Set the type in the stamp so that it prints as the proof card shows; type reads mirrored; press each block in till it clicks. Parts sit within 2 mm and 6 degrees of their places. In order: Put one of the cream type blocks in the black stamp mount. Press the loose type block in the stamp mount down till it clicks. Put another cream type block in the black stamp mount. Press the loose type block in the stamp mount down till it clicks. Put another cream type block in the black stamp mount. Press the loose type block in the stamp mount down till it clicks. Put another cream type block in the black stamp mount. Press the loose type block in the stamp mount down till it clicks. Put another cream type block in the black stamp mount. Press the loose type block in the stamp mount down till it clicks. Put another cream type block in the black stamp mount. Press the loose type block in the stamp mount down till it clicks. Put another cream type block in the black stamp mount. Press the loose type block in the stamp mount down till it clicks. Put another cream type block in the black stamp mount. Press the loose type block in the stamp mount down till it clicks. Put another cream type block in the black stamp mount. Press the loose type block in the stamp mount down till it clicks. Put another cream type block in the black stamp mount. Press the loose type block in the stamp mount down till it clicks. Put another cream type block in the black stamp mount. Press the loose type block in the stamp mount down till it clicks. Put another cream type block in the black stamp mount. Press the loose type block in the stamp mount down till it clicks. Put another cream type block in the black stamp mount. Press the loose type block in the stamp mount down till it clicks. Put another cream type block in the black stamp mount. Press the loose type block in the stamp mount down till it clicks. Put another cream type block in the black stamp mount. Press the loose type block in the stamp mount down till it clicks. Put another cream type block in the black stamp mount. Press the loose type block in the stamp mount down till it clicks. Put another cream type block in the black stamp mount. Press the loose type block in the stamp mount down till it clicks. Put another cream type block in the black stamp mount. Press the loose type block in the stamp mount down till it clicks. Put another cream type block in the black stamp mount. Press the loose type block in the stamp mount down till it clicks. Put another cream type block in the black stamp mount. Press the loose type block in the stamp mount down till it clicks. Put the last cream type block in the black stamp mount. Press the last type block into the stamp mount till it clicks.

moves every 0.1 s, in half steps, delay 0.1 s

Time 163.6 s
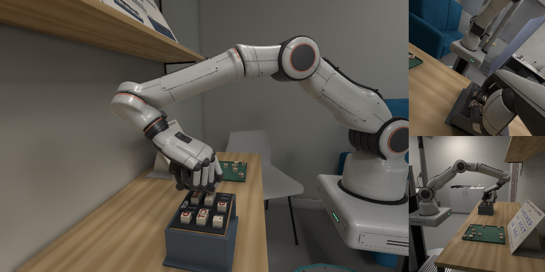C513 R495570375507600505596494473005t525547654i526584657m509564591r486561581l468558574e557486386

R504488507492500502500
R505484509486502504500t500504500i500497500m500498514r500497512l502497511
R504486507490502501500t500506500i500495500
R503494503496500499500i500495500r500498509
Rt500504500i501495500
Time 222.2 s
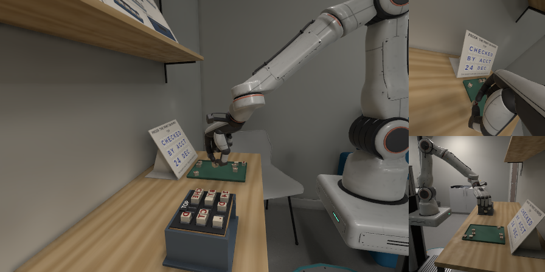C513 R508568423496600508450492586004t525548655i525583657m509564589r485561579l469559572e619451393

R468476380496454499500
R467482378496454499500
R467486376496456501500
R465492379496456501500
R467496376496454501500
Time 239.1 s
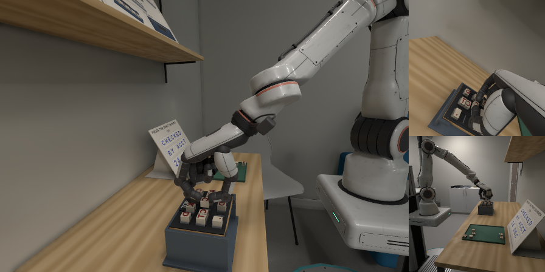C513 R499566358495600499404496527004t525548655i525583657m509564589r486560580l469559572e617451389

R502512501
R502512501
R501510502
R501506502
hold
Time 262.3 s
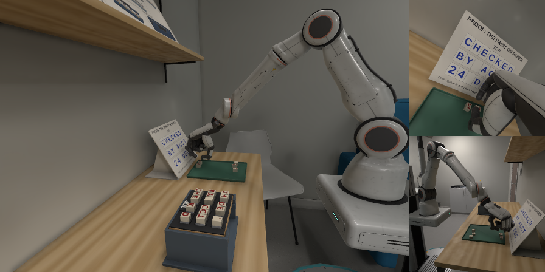C513 R492586481494600503411494545009t524545655i525589657m509562605r486558594l470555585e593462420

R499520490502496499500
R500518494
R501514498
R502510499
R502504499
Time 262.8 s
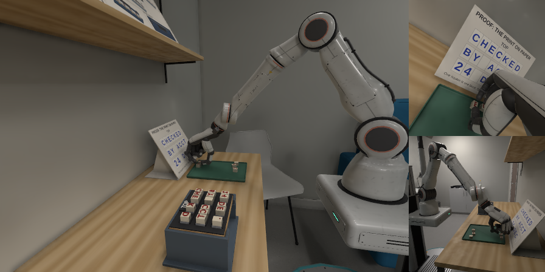C513 R492591480494600503410493544009t524545655i525589657m509562605r486558594l470555585e591463421

R502500499
hold
hold
Rt500503500i500497500
Rt500505500i500495500
Ri501495500
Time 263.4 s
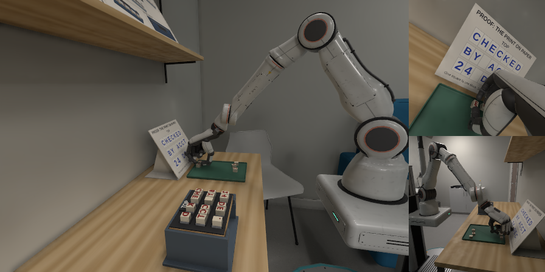C513 R492592480494600503410493544007t524546655i525587657m509562605r486558594l470555585e591463421

Rt500503500i501495500
Rt500498500i500499500
Rt500501498i500497498m500500499r500500498l501501498
Rt500502498m500500496r500500496l501501497
Rt501504499i501496498m500500495r500500496l501500496
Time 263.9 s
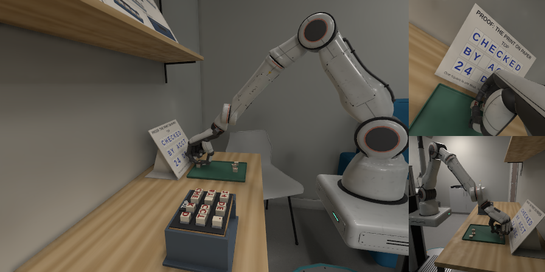C513 R492592480494600503410493544004t524548654i525583656m509562603r486558592l470556583e591463421

Rm500500495r500500496l500500496
Rt501505498i501495498m500500496r500500496l500501496
Rt501506498i501494498m500500496r500500496
Rm500500496r500501496l501501497
Rt501507498i501493497m500500496r500501496l500501497
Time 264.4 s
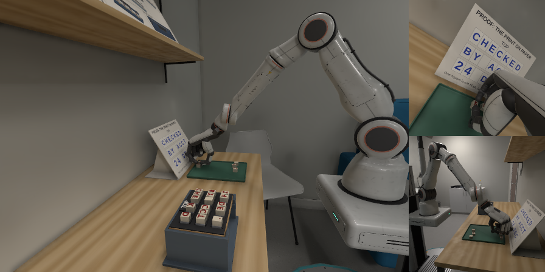C513 R492592480494600503410493544003t524548655i526583657m509562595r486558585l470557577e591463421

R499496498t501508497i501492496m500500496l500501497
R499492498m500501496r499501497l500501498
R499484496498500501500
R498478494498500499500m500501498r499502498l500501498
R500474494497500497500
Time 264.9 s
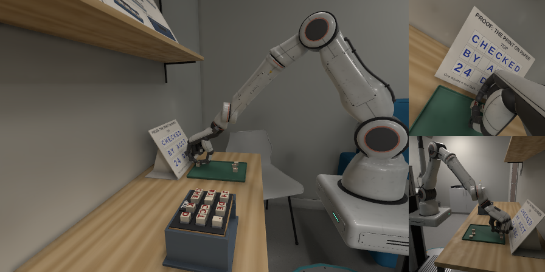C513 R491589479495600502410494544004t524548655i525583657m509563590r486559581l469559573e592463420

R499474490497502495500
R499468482496504493500r500501499
R499464473496506493500
R500462469496508493500
R499464459495512491500
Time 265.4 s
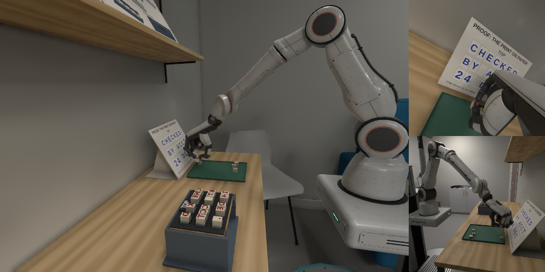C513 R492581474501600499412501548004t524548655i525583657m509564590r486561580l469559572e595460416

R499464449495518491500
R500464440494522491500
R502466429493528489500
R500470423493532489500
R501474419494534491500
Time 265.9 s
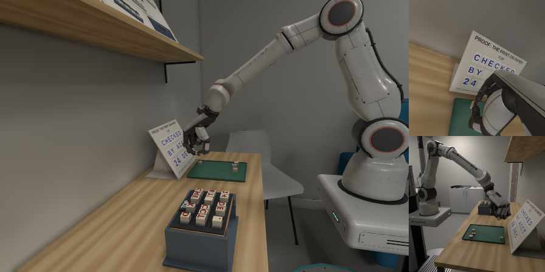C513 R492572457507599493427510568004t524548655i525583657m509564589r486561580l469559572e598456407

R503476418492536494500
R502480415492540494500
R502484415492542494500
R503486412494544493500
R504486414495546495500
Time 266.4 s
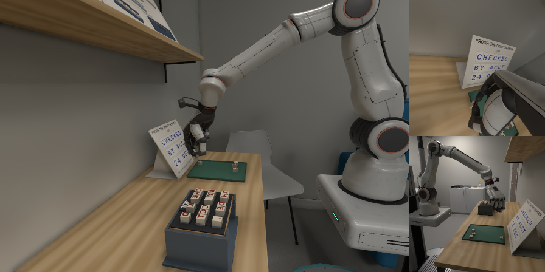C513 R492566435506599485459516590004t524548655i525583657m509564589r486561580l469559572e599455399

R503490412495550495500
R503492412495552495500
R503494410495554497500
R505494410495556497500
R505496410497558497500
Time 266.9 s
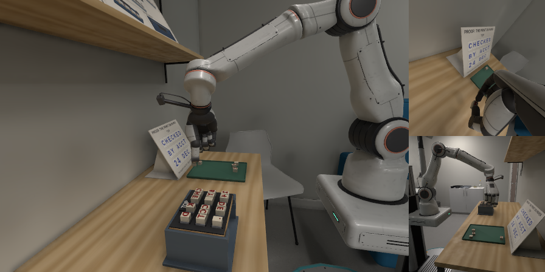C513 R492563411497598482508518598004t524548655i525583657m509564589r486561580l469559572e593458392

R503496410499560496500
R503498410499564496500
R502500408499568496500
R502502408498568494500
R502502408500570492500
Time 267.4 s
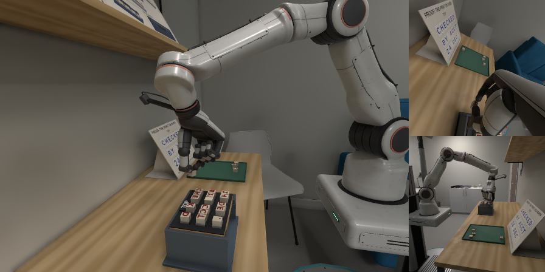C513 R491562387488599490565516575004t524548655i525583657m509564589r486561580l469559572e579466384

R500504409500574492500
R498504409500578492500
R497506412497578490500
R498508416495578491500
R497508426495572489500
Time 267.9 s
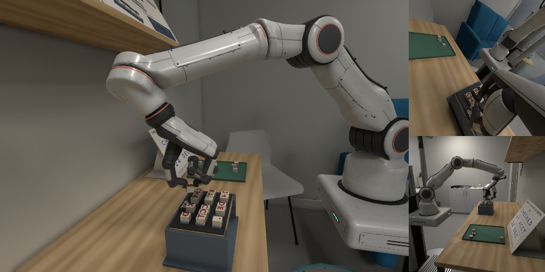C513 R490563364492600501599508512004t524548655i525583657m509564589r486561580l469559572e563482377

R497506443495562489500
R495508460492546488500
R497506474491528488500
R499506488491512488500
R501504496494504491500
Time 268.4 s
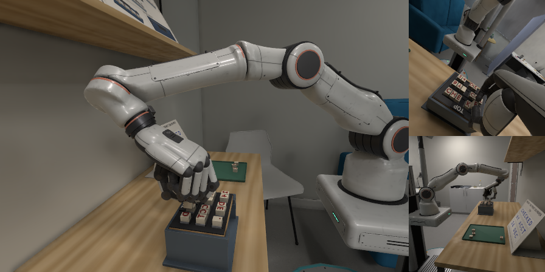C513 R490565354504600500597496475004t524548655i525583657m509564589r486561580l469559572e554493378

hold
hold
R502498499
R502498499498498501500
hold
hold
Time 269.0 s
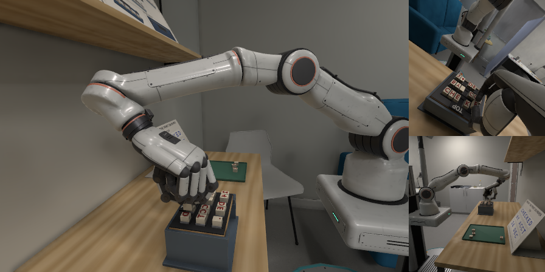C513 R489565353506600499597494475004t524548655i525583657m509564589r486561580l469559572e553494378

hold
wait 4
R502504499507502502500
R501510498511504503500
R501512498509504504500
R502508501
